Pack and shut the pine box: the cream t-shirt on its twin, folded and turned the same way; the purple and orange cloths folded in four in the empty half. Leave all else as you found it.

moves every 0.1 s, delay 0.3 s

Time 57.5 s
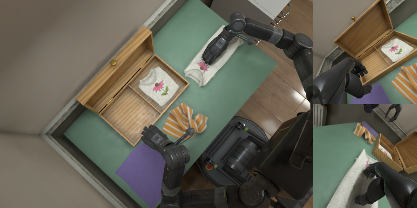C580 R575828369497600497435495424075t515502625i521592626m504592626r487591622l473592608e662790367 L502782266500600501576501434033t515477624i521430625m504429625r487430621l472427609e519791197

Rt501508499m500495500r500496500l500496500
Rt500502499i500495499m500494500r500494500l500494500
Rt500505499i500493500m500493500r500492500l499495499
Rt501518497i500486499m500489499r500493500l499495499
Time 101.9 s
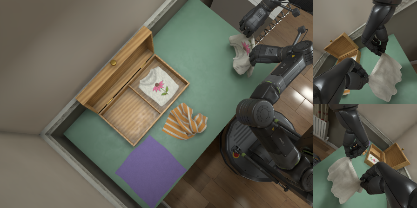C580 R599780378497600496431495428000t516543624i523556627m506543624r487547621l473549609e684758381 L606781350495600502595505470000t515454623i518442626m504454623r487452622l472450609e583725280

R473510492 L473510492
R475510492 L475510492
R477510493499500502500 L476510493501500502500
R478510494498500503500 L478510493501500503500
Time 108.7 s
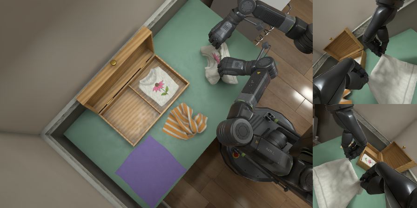C580 R571794371491599490431487428000t516543624i523556627m505543624r487547621l473549609e659759364 L578794343487599505594514470000t515454623i518442626m504454623r487452622l472450609e570732266

R512514502496500504500 L512515502502500506500
R515515503496500504500e521518514 L514515502502500506500
R516514503496500504500 L516515503502500505500
R518516504496500504500 L517516502502500505500e512507519
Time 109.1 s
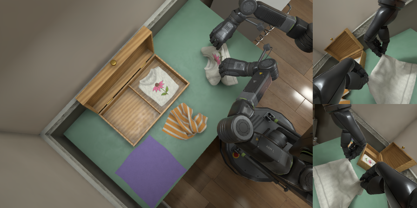C580 R574799372486598486432480429000t516543624i523556627m505543624r487547621l473549609e665766369 L581799344481598506593520470000t515453623i518442626m504454623r487452622l472450609e571734270

R517517503496500504500 L517517503502500505500
R517518503496500504500 L516517503501500505500t504471483
R516518503496500503500 L516519502501500504500
R515518503497500503500 L515518502502500504500
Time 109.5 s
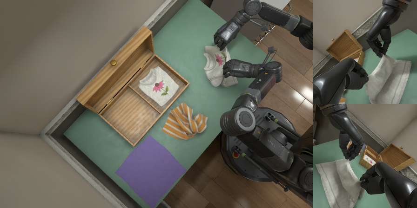C580 R580806373481596480433473431000t516543624i523557627m505543624r487547621l473549609e674773374 L587806346473596509591528471000t516452622i518442626m505454623r487452622l472450609e575737278

R513517502498499502500 L514518502501500503500
R512517501 L512517502501500502500
R510516501499500501500 L510516501
R509515501 L508515500e508509509
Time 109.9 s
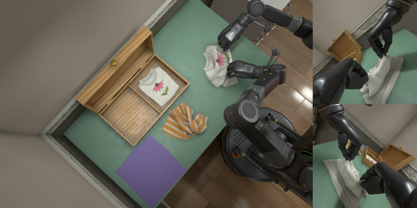C580 R586813375477594476435467432000t516544624i523557627m505543624r487547621l473549609e680781375 L593813347468594510590533471000t516451622i518442626m505455623r487452622l472450609e580743285

R507512500500500500500 L506512500
R504506499 L504506500
L502502499
R500499499
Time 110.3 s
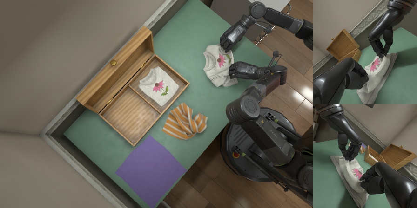C580 R589820375476594475435466432000t516544624i523557627m506543624r487547621l473549609e684785376 L596820348468594511590534471000t516451622i518442626m505455623r487452622l472450609e583747288

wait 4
R499499499 L499499498
hold
hold
R500498498
